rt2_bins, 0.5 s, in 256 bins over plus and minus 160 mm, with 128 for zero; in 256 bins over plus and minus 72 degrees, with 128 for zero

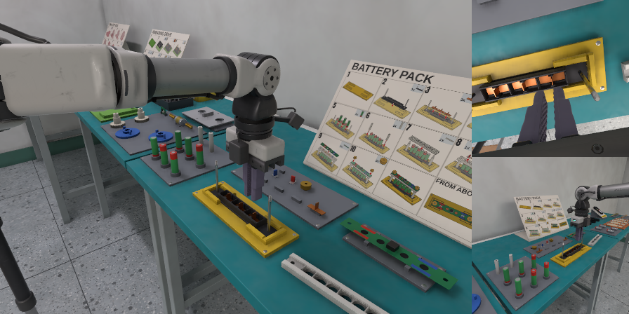R 710 -213 74, 0 0 -100, 29 -96 0, 10. Base. Camera 506 -689 409, 30 84 -45, 94 -34 -1

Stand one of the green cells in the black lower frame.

0 97 196 150 128 128 177 161 128 128 128
